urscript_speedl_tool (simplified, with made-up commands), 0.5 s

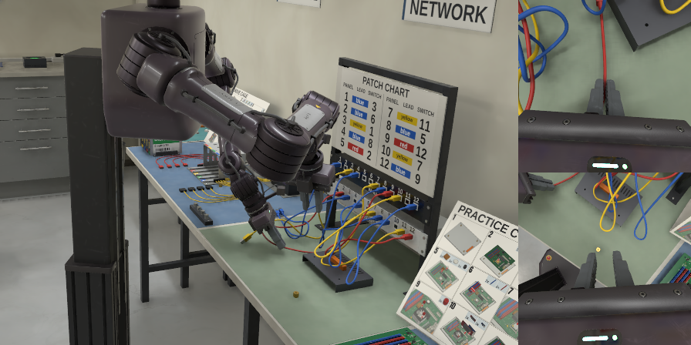R 154 541 1395, 16 93 34, 90 0 -43, 23. L 100 777 1676, 56 83 -6, -12 0 -99, 4. Base. Camera 805, 1 31 95, 100 -4 0

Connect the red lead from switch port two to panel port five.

right: speedl(in_tool([0.000, 0.000, 0.000, 0.00, 0.00, 0.00]), a=5)
right: rq_move(202)
left: speedl(in_tool([-0.092, -0.017, -0.064, -0.40, -0.04, 0.62]), a=5)
left: rq_move(255)
set_base([0.000, 0.000, 0.000])
